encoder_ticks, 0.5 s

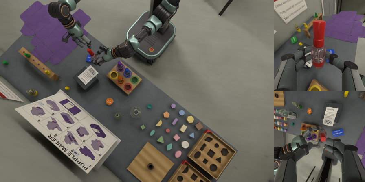R joints 64 -14 48 16 -103 98, 678 -8 308, 6 39 -92, 18 -91 -38, 34, tips 0 -26 145, 12 25 146, -12 25 147. L joints 29 -7 75 37 -69 17, 680 32 186, 48 -66 -58, -87 -42 -25, 31, tips 0 22 143, 12 -26 147, -12 -26 147. Torso joints 843. Base. Camera 838 470 1303, -13 -10 -99, -62 78 0
2776,1886,2591,2230,875,3161,34,0,-26,145,12,25,146,-12,25,147,2377,1969,2896,2470,1261,2245,31,0,22,143,12,-26,147,-12,-26,147,843,0,0,2048

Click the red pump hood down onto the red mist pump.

2564,1952,2778,2360,861,3190,34,0,-26,145,12,25,146,-12,25,147,2319,1955,2766,2619,1317,2144,16,0,-6,131,12,-1,137,-12,0,137,843,0,0,2048
